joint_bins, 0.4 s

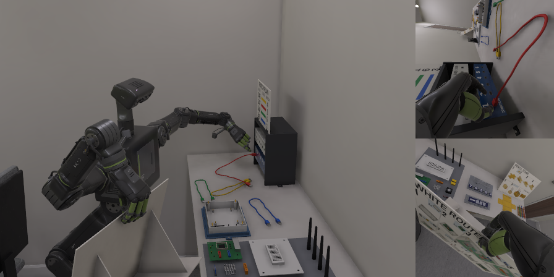R joints 159 77 -114 66 90 -115 -13, 320 -589 375, -27 1 -96, 96 0 -27, 0, tips 15 36 124, 20 49 125, 5 48 123, -12 46 121, -28 48 109. L joints 11 92 -33 43 -10 76 27, 382 697 109, 70 16 -70, -30 95 -9, 17, tips 16 -24 124, 15 -70 126, 7 -43 74, -10 -40 64, -22 -40 58. Torso joints 348. Base. Camera 789 -1472 905, -27 91 -32, 96 28 -2

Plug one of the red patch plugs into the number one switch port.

128 128 128 128 128 128 128 0 128 128 128 128 128 128 128 128 128 128 128 128 128 128 128 120 183 65 214 216 52 122 45 128 128 128 128 128 128 128 128 128 128 128 129 128 128 128 128 128 128 128
